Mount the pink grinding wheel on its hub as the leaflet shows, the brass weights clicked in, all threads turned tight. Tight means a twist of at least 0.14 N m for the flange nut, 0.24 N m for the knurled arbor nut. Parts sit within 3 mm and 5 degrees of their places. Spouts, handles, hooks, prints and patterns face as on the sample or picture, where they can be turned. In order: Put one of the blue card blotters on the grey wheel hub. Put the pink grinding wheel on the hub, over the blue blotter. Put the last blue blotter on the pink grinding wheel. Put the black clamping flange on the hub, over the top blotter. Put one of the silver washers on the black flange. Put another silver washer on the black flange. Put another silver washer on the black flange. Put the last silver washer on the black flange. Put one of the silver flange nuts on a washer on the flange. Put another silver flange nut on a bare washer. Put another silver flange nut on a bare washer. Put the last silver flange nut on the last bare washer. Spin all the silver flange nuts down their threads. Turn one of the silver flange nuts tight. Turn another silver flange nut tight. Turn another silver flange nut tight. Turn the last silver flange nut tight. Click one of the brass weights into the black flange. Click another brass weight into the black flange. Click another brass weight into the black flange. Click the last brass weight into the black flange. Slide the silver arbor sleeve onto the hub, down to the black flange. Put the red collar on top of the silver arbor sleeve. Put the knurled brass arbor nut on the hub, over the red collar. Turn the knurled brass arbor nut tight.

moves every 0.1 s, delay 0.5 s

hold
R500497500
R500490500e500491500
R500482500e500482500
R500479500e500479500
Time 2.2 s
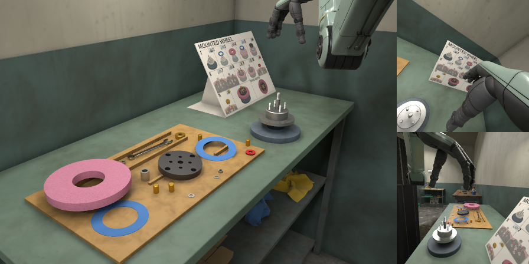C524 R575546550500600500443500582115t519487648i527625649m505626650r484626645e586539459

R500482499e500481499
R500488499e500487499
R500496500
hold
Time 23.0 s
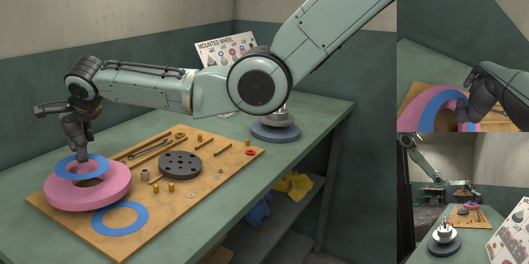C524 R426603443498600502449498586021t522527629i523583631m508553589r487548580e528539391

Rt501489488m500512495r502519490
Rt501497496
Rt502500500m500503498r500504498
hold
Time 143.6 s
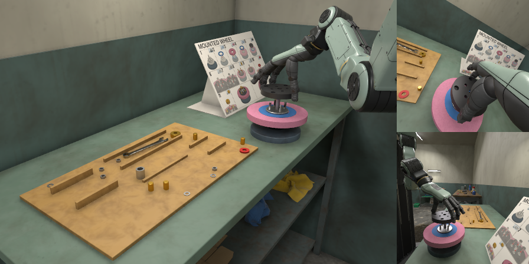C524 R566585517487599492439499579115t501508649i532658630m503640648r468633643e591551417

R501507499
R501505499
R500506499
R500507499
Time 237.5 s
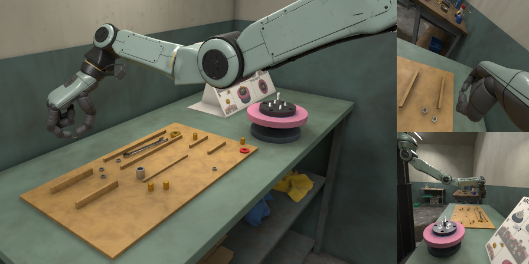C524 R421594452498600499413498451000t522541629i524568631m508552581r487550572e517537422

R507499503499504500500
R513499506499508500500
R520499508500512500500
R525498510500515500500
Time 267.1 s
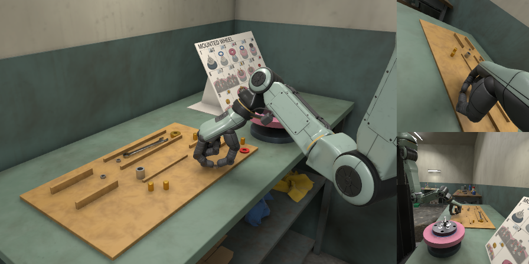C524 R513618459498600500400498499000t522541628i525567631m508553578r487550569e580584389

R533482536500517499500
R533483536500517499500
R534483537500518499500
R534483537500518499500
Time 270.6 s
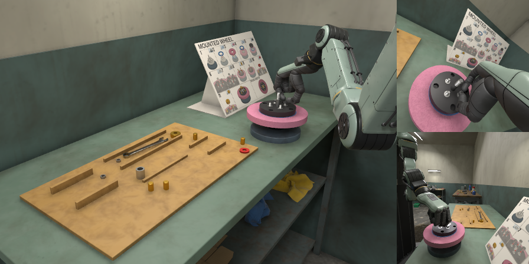C524 R575597526496600503456496590000t522541628i525567631m508553578r487550569e591573420

Rt500499500i500501500
hold
Rt500498500i500502500
Rt500498500i500502500
Rt500495500i499506500m500500501r500500501
Rt500496500i499506500m500499506r500499505
Rt500498500i499505500m500499508r500499507
Rt500501501m500500507r500499507
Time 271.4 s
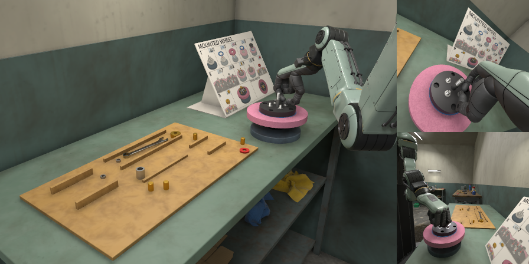C524 R575598526496600503456496590001t522540628i525568631m508553578r487550569e591573420

Rm500500505r500499505
Rt500501500m500500504r500499504
hold
hold
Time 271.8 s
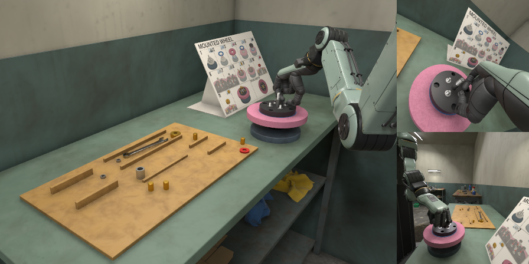C524 R575598526496600503456496590006t522537628i524572631m508553579r487550570e591573420

R500494500t500497500i499502500
R500486499
R497474498t500498500i500502500
R491468495
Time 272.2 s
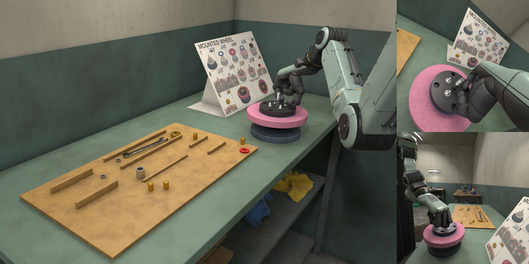C524 R575598526496600503456496590008t522537629i524576631m508552587r487549578e591573420

R476479486499502500500
R461496477499503500500
R454506473500503499500
R454509472500503499500
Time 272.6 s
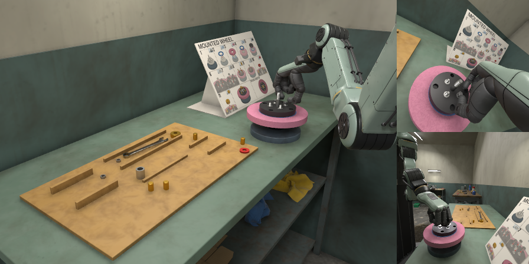C524 R575595526496600503456496590010t522535629i523577631m508552589r487548580e591573420

R454510473499504500500
R455510474500504500500
R455510473500503500500
R455510473500503501500
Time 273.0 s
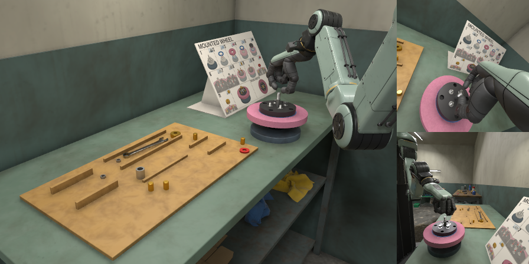C524 R565586520496600503458496591011t522535628i523578631m508552589r487548580e587574419

R455510473500503500500
R455510473499503500500
R455510473499504500500
R455510474500504500500
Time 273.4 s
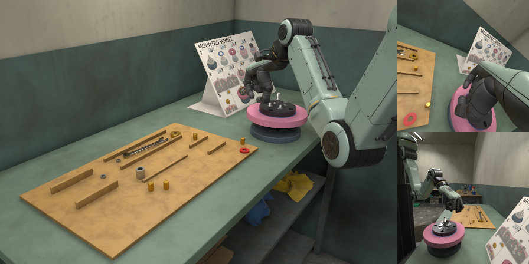C524 R544590508498600503464496593011t522535628i523578631m508552589r487548580e579578408

R455510474500503501500
R455510473500503501500
R455510473500503500500
R455509473499503500500
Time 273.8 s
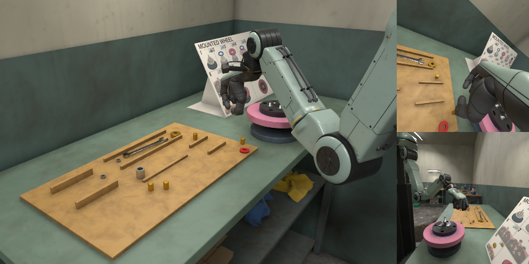C524 R524595496498600503468496595011t522535628i523578631m508552589r487548580e573580400

R455509474499504500500
R455510474500504500500
R455510473500503500500
R455510473500503500500
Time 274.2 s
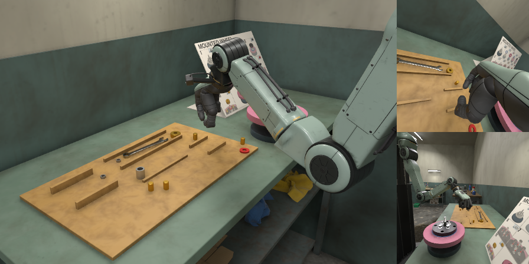C524 R504599484498600504474496597011t522535628i523578631m508552589r487548580e567581395

R455509473500503501500
R456510473499503501500
R456510473499503500500
R456510474500503500500
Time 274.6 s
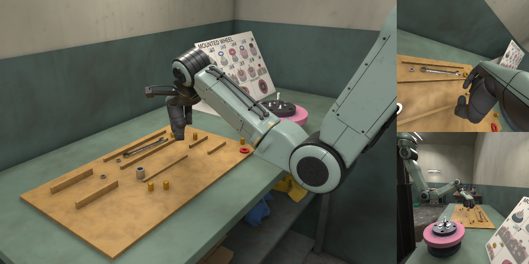C524 R486603474499600503479497598011t522535628i523578631m508552589r487548580e558579393

R459511476500503500500
R465512479500503501500
R476511486500502501500
R488509492
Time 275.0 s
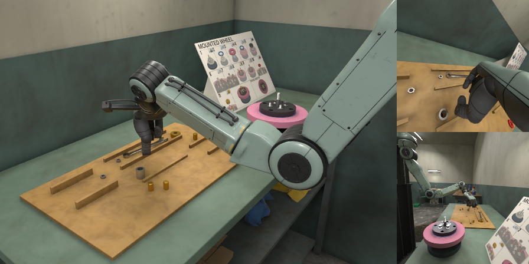C524 R464608460499600503485497599011t522535628i523578631m508552589r487548580e547575391

R495504497
hold
hold
hold
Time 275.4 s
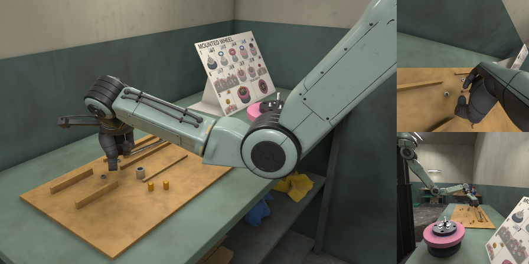C524 R446613449500600503490497599011t522535628i523578631m508552589r487548580e534568389

hold
hold
hold
R499503500
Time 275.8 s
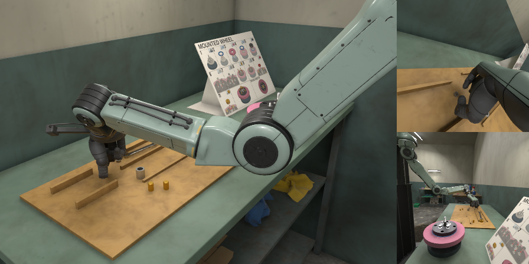C524 R442616447500600503491497600011t522535628i523578631m508552589r487548580e531566389

R497506500500501500500
R495509500
R495510500499501500500
R497509500
R500506500
hold
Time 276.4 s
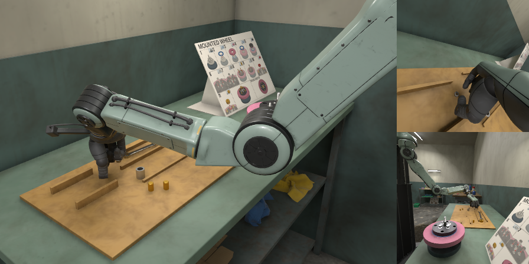C524 R442617447500600503491497600011t522535628i523578631m508552589r487548580e531566389

hold
R500500500
hold
Rt500501500i500498500
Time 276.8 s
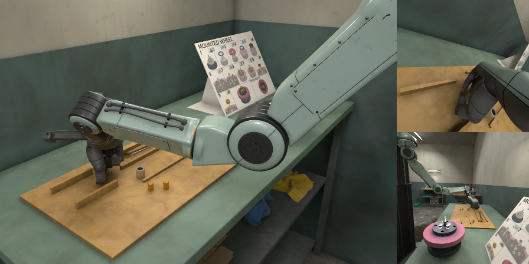C524 R440621447500600502492498600011t522535628i523578631m508552589r487548580e529565389

Rt500505500i500495500
hold
Ri500495500
Ri501495500
Rt500501500i501495500
Rt500501500i501495500
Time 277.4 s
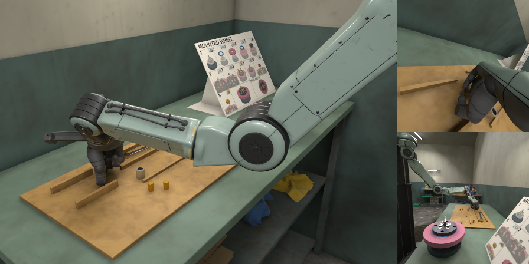C524 R440621447500600502492498600011t522535628i524578631m508552589r487548580e529565389

Rt500503500i500495500
Rt500504500i500495500
Rt500501500i500499499
Rt501503498i501497497m500500498r500500498
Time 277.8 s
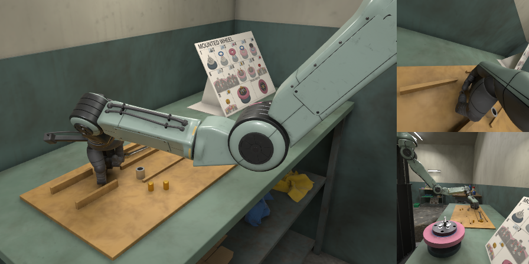C524 R440621447500600502492498600003t522540628i524571631m508552589r487548580e529565389

Ri501496497m500499496r500500496
Rt501505498i501495498
Rm500500496r500500496
Rm500500496r500500497
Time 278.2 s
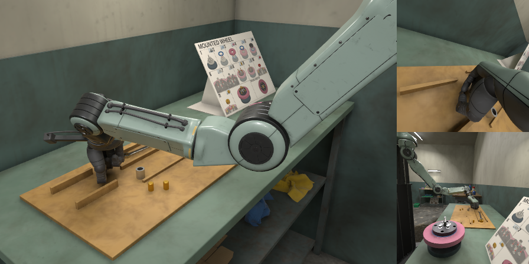C524 R440621447500600502492498600000t522541629i524567632m508552589r487548580e529565389

Rm500500496r500500497
Rm500500496r500501497
hold
Rm500501497r500501498
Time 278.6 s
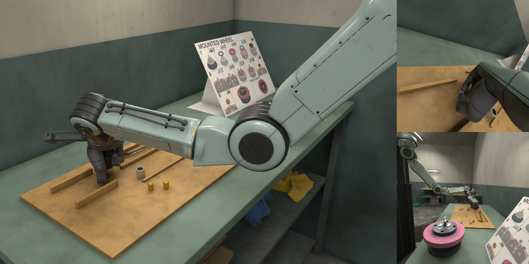C524 R440621447500600502492498600000t522541629i525567631m508552587r487548577e529565389

hold
Rm500501498r500501498
Rt500503498i500496498r500501499
R500497500t500501499i500499499m500500501
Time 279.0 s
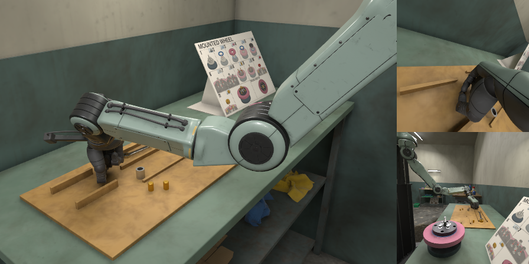C524 R440621447500600502492498600000t522541629i525567631m508552582r487548573e529565389

R500494500t500499500i500501500r500499501
R500492500
R500492500t500498500i500502500
R500495500t500496500i499506500m500499505r500499504
Rt500493500i499509500m500500507r500499507
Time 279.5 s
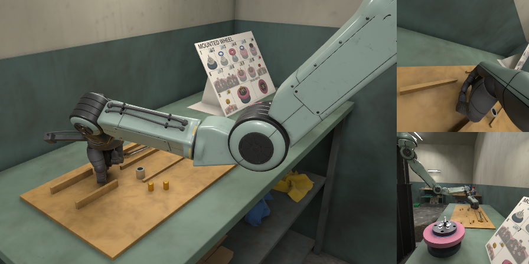C524 R440621447500600502492498600000t522541629i525567631m508553578r487550570e529565389

Ri499509499m499500507r500499507
Rt500497500m499500505r500500505
Rt500501500m500500504
R500497500t500501500
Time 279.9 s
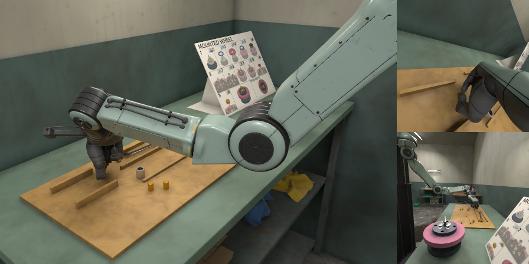C524 R440618447500600502492498600002t522539629i525568631m508553579r487549571e529565389

R501494500r500500501
R504492500
R507492500
R505498500
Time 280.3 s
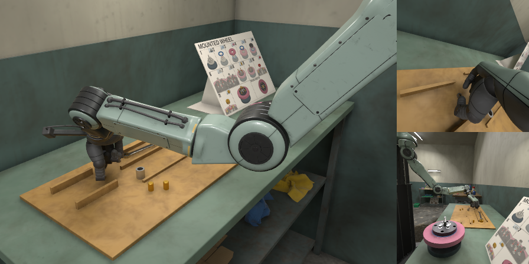C524 R440618447500600502492498600012t522533629i524578630m508552588r487548579e529565389

R501504501
R500504501
hold
hold
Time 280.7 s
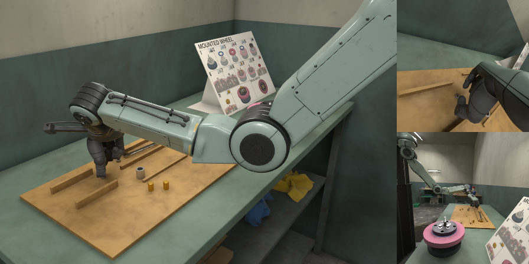C524 R441615447500600502492498600012t522534629i523578630m508552589r487548580e530565389

hold
hold
hold
hold
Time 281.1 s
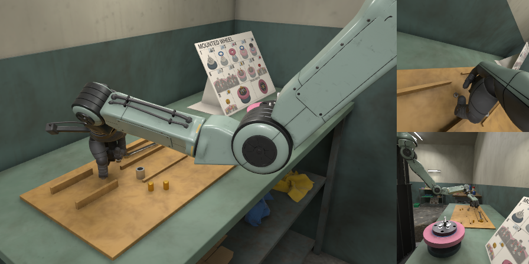C524 R442616447500600502492498600012t522534629i523578630m508552589r487548580e531566389

R498502499
R497506498501499500500
R496509498501498500500
R495511498500498500500
R497509499
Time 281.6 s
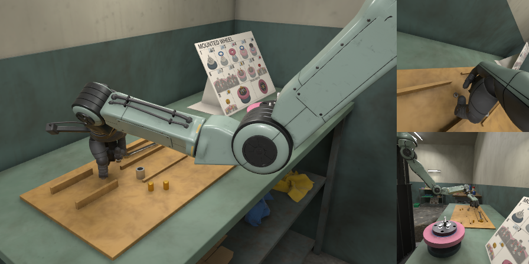C524 R442616447500600502492498600012t522534629i523578630m508552589r487548580e531566389

R499506500
hold
hold
hold
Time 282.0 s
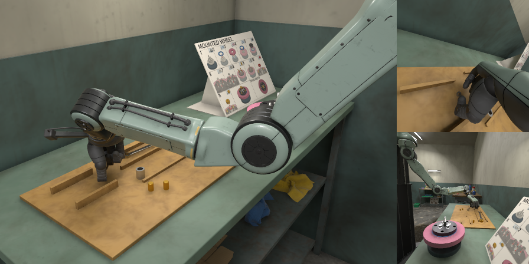C524 R441618447500600503491497600012t522534629i523578630m508552589r487548580e530566389

hold
Rt500502500i500499500
Rt500505500i500496501
hold
Ri500495500
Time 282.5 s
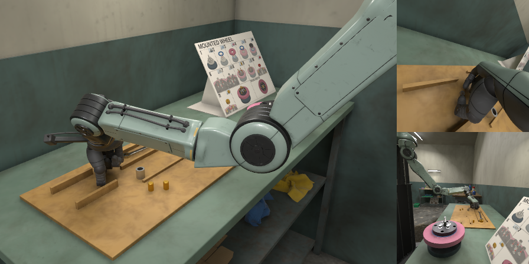C524 R440621446500600503490497599012t522534629i523578630m508552589r487548580e530565389

Ri501495500
Rt500501500i501495500
Rt500501500i501495500
Rt500503500i500495500
Rt500504500i500495500
Rt500504500i500495500
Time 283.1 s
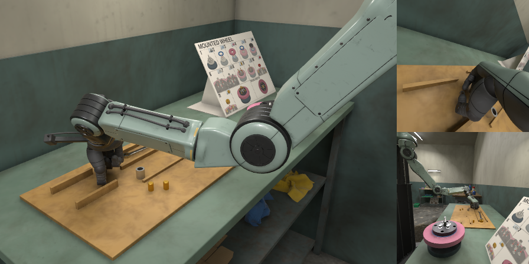C524 R440621446500600503490497599005t522539629i524574631m508552589r487548580e530565389

Rt500501499i500498499
Rt501503497i501496496m500500497r500500497
Rm500499496r500500496
Rt501506498i501495498
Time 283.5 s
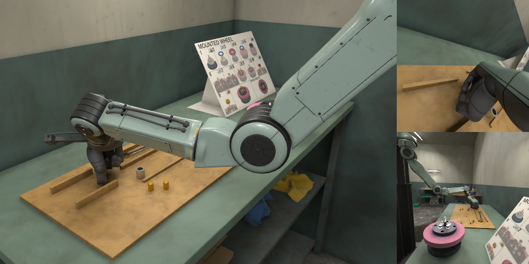C524 R440621446500600503490497599001t522540629i525568631m508552589r487548580e530565389

Rm500500496r500500496
hold
Rt500505498m500500496r500500497
R500501500i501494497m500500496r500501497
